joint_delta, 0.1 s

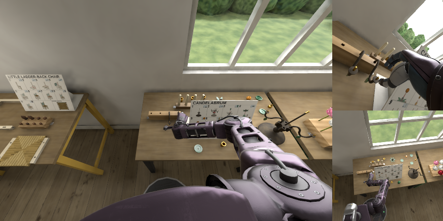R joints 44 34 -98 85 -10 -74 118, 501 -181 148, 29 -14 -95, 86 -40 32, 36, tips 12 15 104, 20 63 105, 5 64 106, -8 33 56, -18 33 50. Torso joints 928. Base. Camera 122 -16 838, 56 -11 -82, -19 -98 0

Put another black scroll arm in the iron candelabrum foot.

R488484500459489522512501t500500500m500500500r500500500l500500500 B500500500
